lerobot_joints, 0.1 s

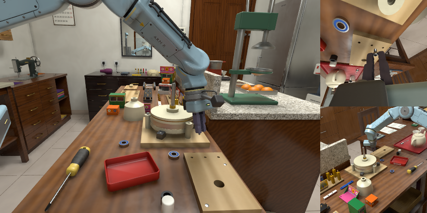R joints 23 62 10 67 -48 59 -107, 683 -255 94, 1 -27 -96, 100 5 -1, 10. Torso joints 582. Base. Camera 323 -576 312, 53 79 -31, 84 -55 2
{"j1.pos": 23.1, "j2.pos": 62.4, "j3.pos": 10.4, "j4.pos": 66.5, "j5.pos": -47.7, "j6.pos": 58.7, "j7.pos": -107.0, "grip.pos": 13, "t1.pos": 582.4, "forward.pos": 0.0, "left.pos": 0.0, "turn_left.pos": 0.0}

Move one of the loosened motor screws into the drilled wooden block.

{"j1.pos": 25.8, "j2.pos": 64.8, "j3.pos": 9.6, "j4.pos": 65.2, "j5.pos": -47.2, "j6.pos": 57.2, "j7.pos": -106.5, "grip.pos": 10, "t1.pos": 582.4, "forward.pos": -0.1, "left.pos": -0.1, "turn_left.pos": 0.0}
